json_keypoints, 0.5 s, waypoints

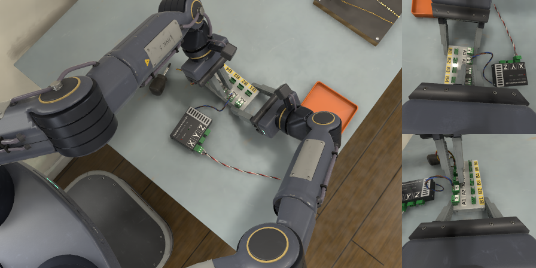R 629 -105 18, -4 80 -59, 100 5 0, 70. L 601 -52 51, 2 -56 -83, -100 -5 1, 14. Camera 339 -221 863, 17 16 -97, 69 -72 0
{"right": {"points": [633.5, -201.3, 89.7, 583.9, -107.1, 18.5, 673.4, -102.5, 18.5]}, "left": {"points": [597.8, 14.6, 151.2, 583.8, -52.9, 51.6, 617.5, -51.2, 51.4]}}

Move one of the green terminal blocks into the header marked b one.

{"right": {"points": [632.7, -200.8, 82.4, 588.3, -107.1, 10.1, 667.9, -103.3, 10.1]}, "left": {"points": [610.4, 9.7, 177.6, 603.9, -57.9, 78.1, 623.9, -56.9, 78.1]}}
